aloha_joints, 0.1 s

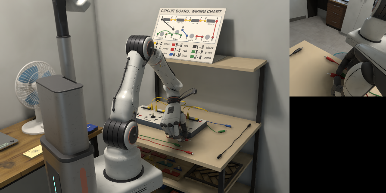R joints -23 25 110 -49 101 163, 450 40 773, 15 -32 -93, -91 -42 0, 0, tips 24 53 154, 26 80 156, 9 64 90, -14 60 81, -31 59 73. Torso joints 380. Camera -537 -967 1519, 56 75 -34, 79 -61 -5
[-0.401, 0.439, 1.919, -0.852, 1.756, 2.837, 0.00, 0.024, 0.053, 0.154, 0.026, 0.080, 0.156, 0.009, 0.064, 0.090, -0.014, 0.060, 0.081, -0.031, 0.059, 0.073, 0.380]

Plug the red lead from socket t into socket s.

[-0.401, 0.433, 1.914, -0.861, 1.773, 2.828, 0.00, 0.024, 0.056, 0.153, 0.026, 0.077, 0.155, 0.009, 0.063, 0.092, -0.014, 0.060, 0.082, -0.030, 0.058, 0.074, 0.380]
